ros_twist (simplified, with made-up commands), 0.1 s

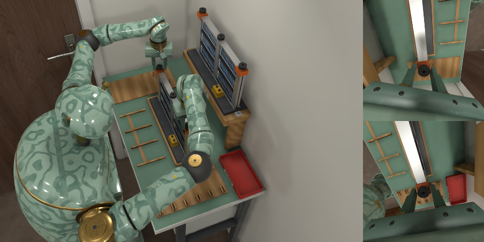R 463 117 218, 0 0 -100, 100 0 0, 36. L 447 452 219, 0 0 -100, -96 29 0, 35. Base. Camera 176 -625 1259, 20 58 -79, 95 -32 1

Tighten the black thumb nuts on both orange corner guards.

right_twist: {linear: {x: 0.000, y: 0.000, z: 0.000}, angular: {x: 0.01, y: 0.00, z: 1.81}}
right_gripper: {position: 0.036}
left_twist: {linear: {x: 0.001, y: 0.001, z: -0.004}, angular: {x: -0.02, y: 0.00, z: 1.93}}
left_gripper: {position: 0.035}
cmd_vel: {linear: {x: 0.000, y: 0.000}, angular: {z: 0.00}}
